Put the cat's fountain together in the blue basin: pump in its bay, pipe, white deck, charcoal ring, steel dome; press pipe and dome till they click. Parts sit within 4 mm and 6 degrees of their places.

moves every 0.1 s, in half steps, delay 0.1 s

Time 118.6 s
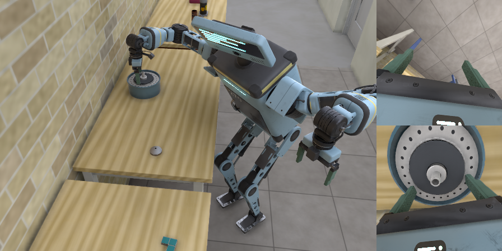C540 R434745650500600500504500400110e490705702 L607706438500600499554500416110e667666484

R505432474
R514432446
R520454418
R523482398500500500495
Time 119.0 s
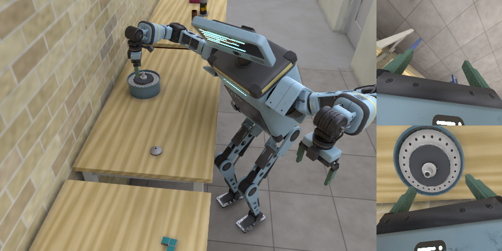C540 R436731643500600499504499400110e486702698 L607706438500600499554500416110e667666484

R526500391e459476448
R526508391500500500495
R525512393
R526518391500500500495
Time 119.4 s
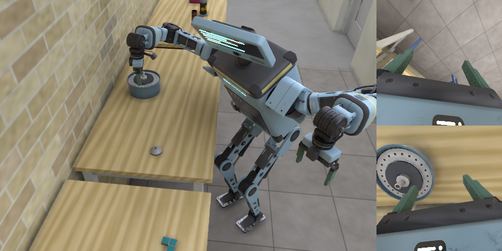C540 R441731620500600500504500400101e477697687 L607706438500600499554500416110e667666484

R527520393
R527522393498500499495
R525524393e467490422
R525524393498500499495e470488416
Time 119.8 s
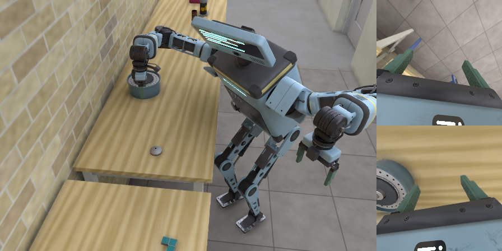C540 R447736597500600500504500400091e469695672 L607706438500600499554500416110e667666484

R525524393e474492411
R525526395500500500494
R525526395
R525526395
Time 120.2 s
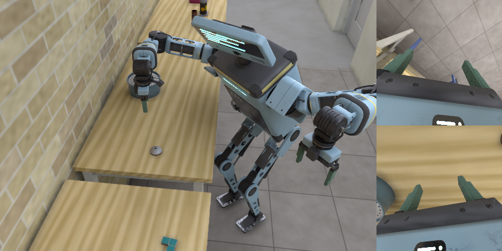C540 R452741574501600501504500400080e463693652 L607706438500600499554500416110e667666484

R525526393
R526528395e500502400
R526530395
R525530395
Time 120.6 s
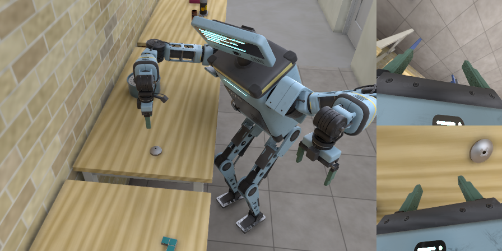C540 R458747551501600500504500400080e462695631 L607706438500600499554500416110e667666484

R525532395498500501500
R523534400
R519536420
R514532444
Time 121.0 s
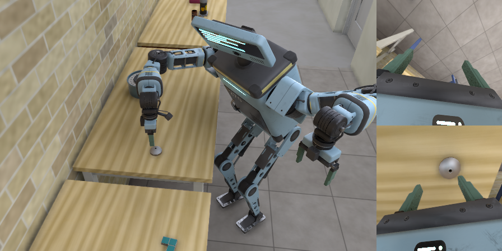C540 R463754529501600500504500400080e466698609 L607706438500600499554500416110e667666484

R506520471
hold
hold
hold
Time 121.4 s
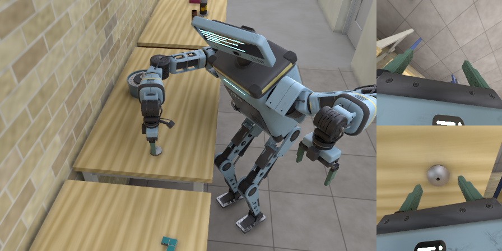C540 R465758524500600500504500400080e469701601 L607706438500600499554500416110e667666484

R504514501
R506528502
R505536504
R503530503
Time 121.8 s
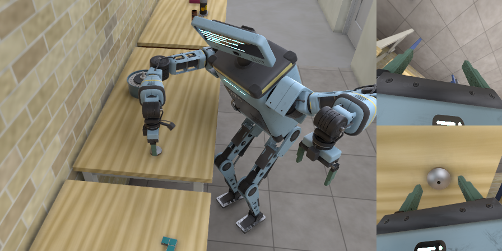C540 R465762524500600499504499400080e469703601 L607706438500600499554500416110e667666484

R502524501
R500518500
R500510500
hold
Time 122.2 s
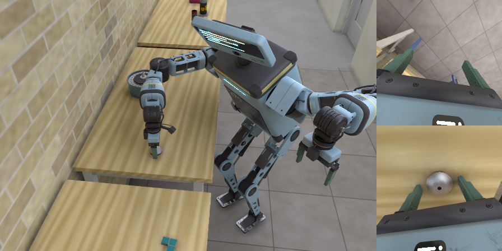C540 R466766524500600500504500400080e469705601 L607706438500600499554500416110e667666484

R500500500
R500500500500500500460
R500500500500500500460
R500500500500500500460
R500500500500500500460
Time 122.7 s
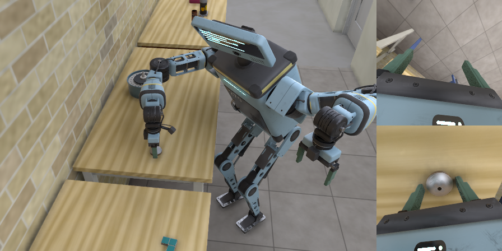C540 R466766524500600499504499400056e469706601 L607706438500600499554500416110e667666484

R500500500500500500490
R500500500500500500490
R500500500500500500490
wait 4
R498482506
R497462518
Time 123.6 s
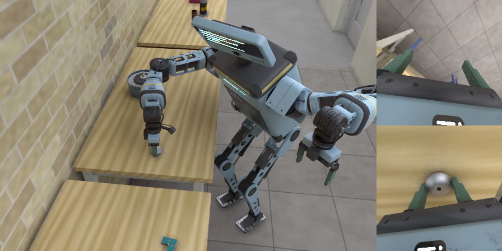C540 R466766524500600500504500400054e469706601 L607706438500600499554500416110e667666484

R491446545
R486444571
R481446588e475464586
R480454596
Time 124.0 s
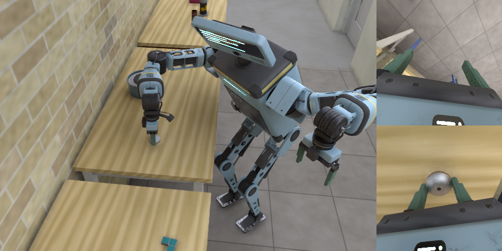C540 R463755535500600499504499400054e465700611 L607706438500600499554500416110e667666484

R481460601
R480466603
R480468603
R479470602
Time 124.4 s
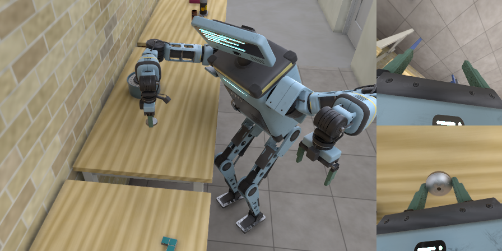C540 R459747557500600499504499400054e461695632 L607706438499600499554500416110e667666484

R479472602e509490598
R478474604e514492594
R480476605e520496595
R480478605
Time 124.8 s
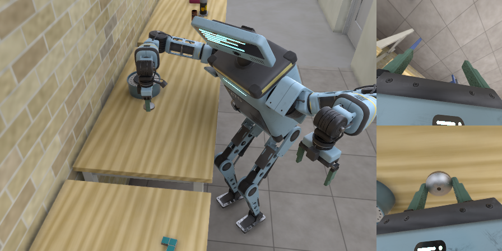C540 R454741582500600499504499400054e464694659 L607706438499600500554500416110e667666484

R478476604
R478480604
R478480604
R478480604
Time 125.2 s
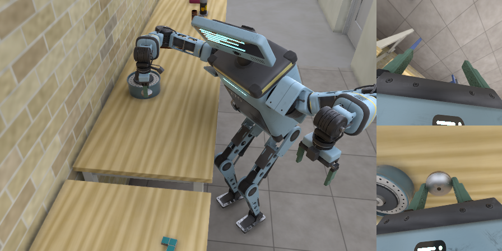C540 R450736601500600499504499400054e469695673 L607706438499600499554500416110e667666484

R478482604
R480484605502500499500
R479486606
R477488606
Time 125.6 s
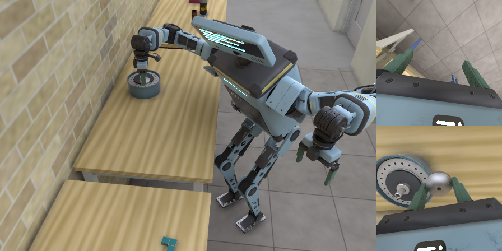C540 R445733624500600499504499400054e478699689 L607706438499600499554500416110e667666484

R477494606
R479500600
R485512579
R491520552
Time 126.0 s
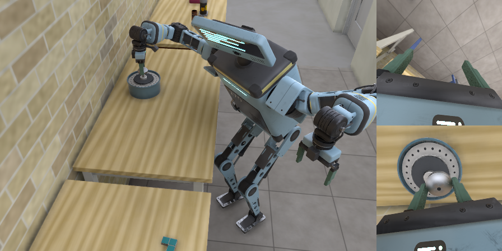C540 R441732646500600499504499400054e488702700 L607706438499600499554500416110e667666484

R495516526
hold
hold
hold
hold
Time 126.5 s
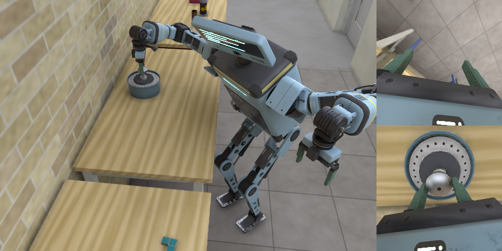C540 R440735651500600500504500400054e492704703 L607706438500600499554500416110e667666484

hold
R501504498
R499508498
R498512499
R500512500
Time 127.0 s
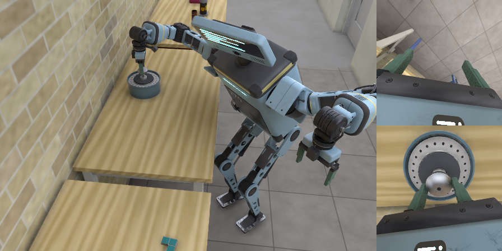C540 R439736650500600500504500400054e492704703 L607706438500600499554500416110e667666484

R502512501
R500510500
R500510500
R500510500
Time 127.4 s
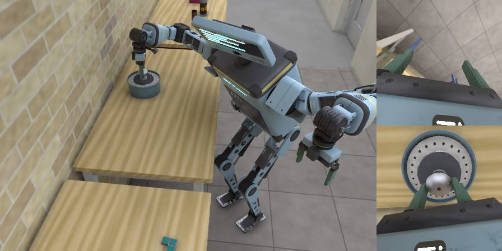C540 R439738650500600500504500400054e492704703 L607706438500600499554500416110e667666484

R500512500
R500512500
R500514500
R498520499
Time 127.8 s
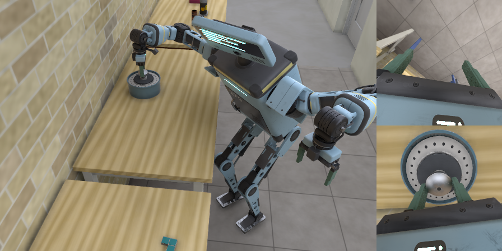C540 R440739650500600500504500400054e493704704 L607706438499600499554500416110e667666484

R498524501
R498528501
R498532499
R496502501
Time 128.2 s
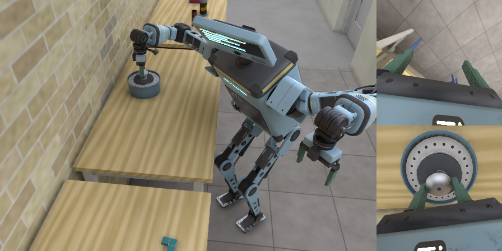C540 R440740651499600500504500400054e493705704 L608706438499600499554500416110e667666484

hold
R498500499
hold
hold
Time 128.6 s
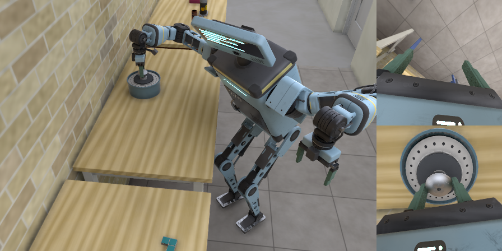C540 R439740651500600500504500400054e492705703 L607706438500600499554500416110e667666484

hold
R500496500
R500494500
hold
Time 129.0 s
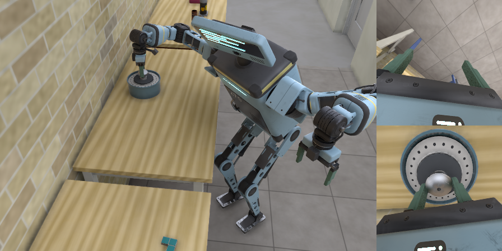C540 R439740651500600500504500400054e493705703 L607706438500600499554500416110e667666484

hold
hold
R500502500
R500506500500500500514
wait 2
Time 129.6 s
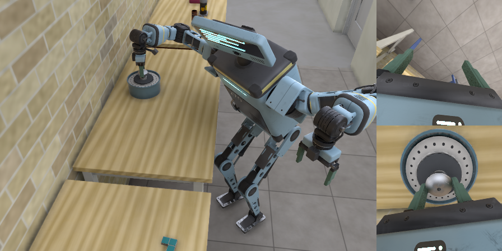C540 R439740651500600500504500400058e493705703 L607706438500600499554500416110e667666484

hold
R502496501
R502476499
R506454493500500500517
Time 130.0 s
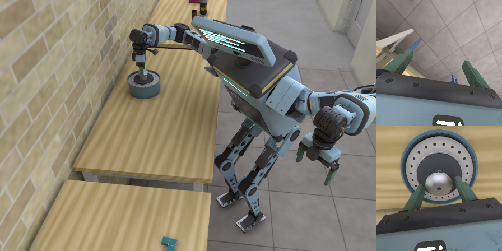C540 R440739651500600500504500400068e493705704 L607706438500600499554500416110e667666484

R526446474
R551452452
R568468437
R576482433
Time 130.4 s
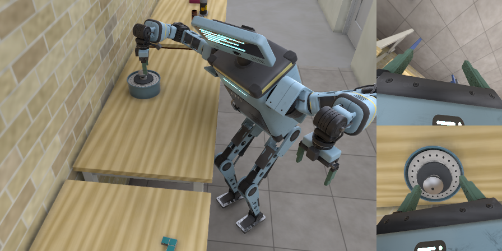C540 R447729644500600500504500400085e491703702 L607706438500600499554500416110e667666484

R578492431
R576494433
R562496445498500499500
R545498461
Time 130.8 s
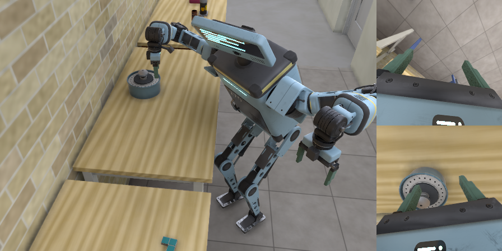C540 R463727630500600500504500400085e487701698 L607706438500600499554500416110e667666484

R523500478
R509500492
hold
hold
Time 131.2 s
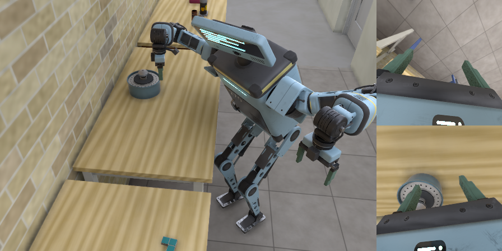C540 R468727626500600500504500400085e484700696 L607706438500600499554500416110e667666484

hold
hold
hold
hold
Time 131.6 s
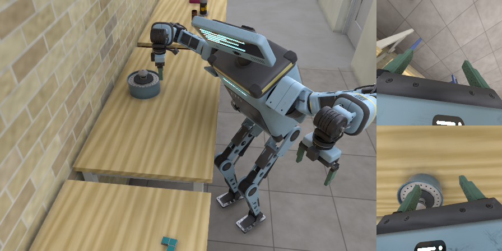C540 R468727626500600499504499400085e485700696 L607706438500600499554500416110e667666484

hold
hold
hold
hold
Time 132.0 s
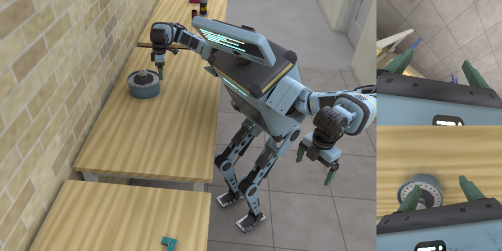C540 R468727626500600499504499400085e485700696 L607706438500600499554500416110e667666484

done
